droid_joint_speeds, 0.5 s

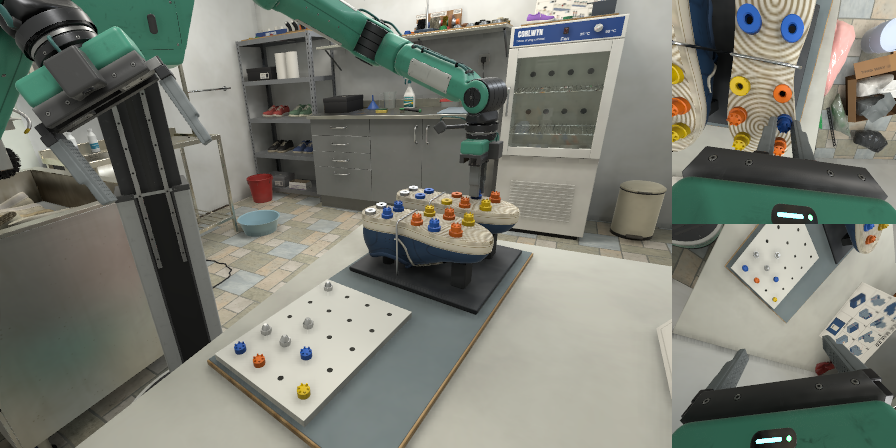R joints 24 5 -35 116 25 -102 60, 517 13 366, 31 36 -88, 15 90 42, 110. L joints -16 65 -2 83 67 -69 16, 389 669 169, 1 0 -100, -36 93 0, 21. Torso joints 901. Base. Camera 952 9 439, -82 42 -38, 48 88 -7

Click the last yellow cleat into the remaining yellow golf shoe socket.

[0.00, 0.00, 0.00, 0.00, 0.00, 0.00, 0.00, 0.00, -0.04, 0.03, 0.04, 0.04, 0.03, -0.02, 0.02, 0.71, 0.000, 0.000, 0.000, 0.000]
